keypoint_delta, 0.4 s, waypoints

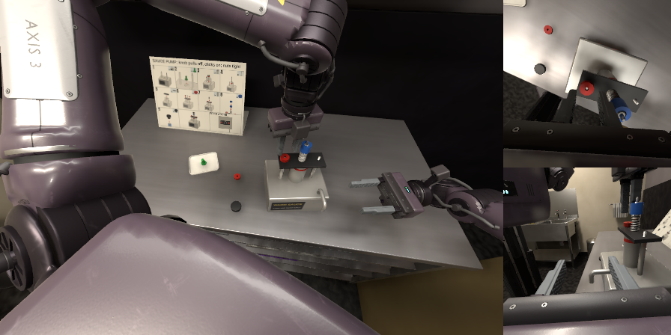R 279 421 214, -100 4 -5, -5 0 100, 64. L 94 358 325, 0 100 0, 97 0 26, 32. Base. Camera 604, 0 81 59, 100 0 0

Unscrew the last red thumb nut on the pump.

R500500500 L500528501500499500500499500 B500500500
